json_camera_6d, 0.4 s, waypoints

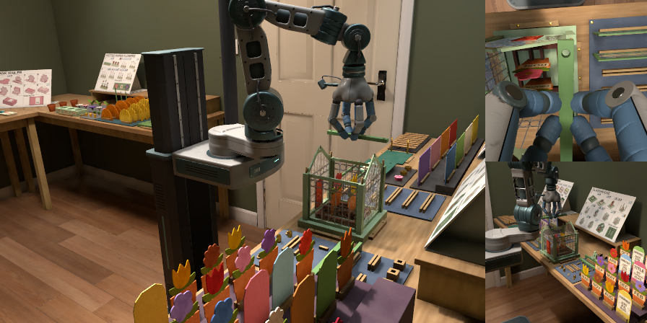R 308 -79 1156, 5 95 32, 100 -8 6, 18, tips 0 -18 155, 18 0 155, 0 18 155, -18 0 156. Base. Camera 552, -4 -95 -32
{"arm": {"position": [0.308, -0.079, 1.156], "rotation": [-0.085, -0.315, 0.945, 0.995, -0.077, 0.064], "gripper": 0.018, "thumb": [0.000, -0.018, 0.155], "index": [0.018, 0.000, 0.155], "middle": [0.000, 0.018, 0.155], "ring": [-0.018, 0.000, 0.156]}, "base": [0.000, 0.000, 0.000]}

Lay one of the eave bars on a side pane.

{"arm": {"position": [0.315, -0.035, 1.181], "rotation": [-0.154, -0.308, 0.939, 0.987, -0.096, 0.130], "gripper": 0.003, "thumb": [0.000, 0.004, 0.142], "index": [-0.015, -0.001, 0.132], "middle": [0.000, -0.015, 0.132], "ring": [0.017, -0.001, 0.131]}, "base": [0.000, 0.000, 0.000]}
